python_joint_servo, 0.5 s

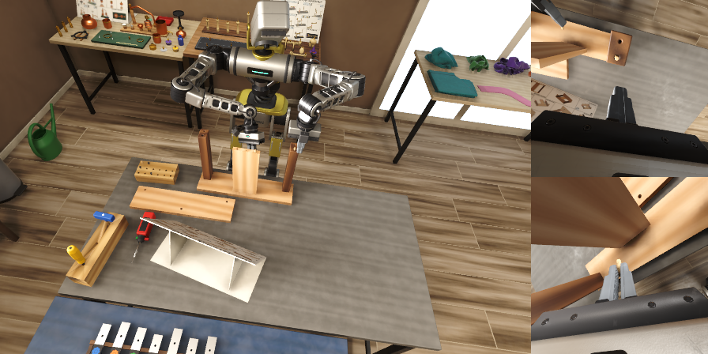R joints 93 16 -104 114 54 -71 -48, 427 34 924, 50 20 -85, -31 -87 -38, 6. L joints 117 37 -103 77 110 -98 41, 507 224 1109, 0 0 -100, -3 100 0, 0. Torso joints 407. Base. Camera 1321 153 1921, -63 -4 -78, -15 99 8
right.servo_j([1.619, 0.284, -1.823, 1.988, 0.937, -1.242, -0.845])
right.gripper.move(0.006)
left.servo_j([2.036, 0.653, -1.789, 1.347, 1.911, -1.719, 0.711])
left.gripper.move(0.000)
torso.move(0.407)
base.move(0.000, 0.000, 0.000)

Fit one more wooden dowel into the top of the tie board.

right.servo_j([1.669, 0.465, -1.640, 2.062, 1.204, -1.163, -0.751])
right.gripper.move(0.000)
left.servo_j([2.042, 0.649, -1.787, 1.338, 1.915, -1.729, 0.708])
torso.move(0.402)
